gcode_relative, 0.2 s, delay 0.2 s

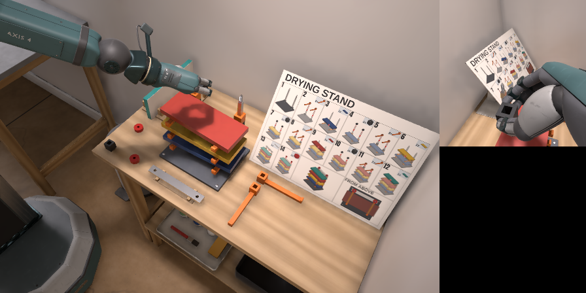R 577 554 286, -1 70 -71, 100 2 0, 19, tips 15 30 124, 24 64 126, 6 64 125. Base. Camera 994 40 874, -35 50 -79, 82 57 1

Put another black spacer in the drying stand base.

G91 G1 X24.1 Y15.2 Z5.1 A0.0 B0.0 C-0.2 S4.6
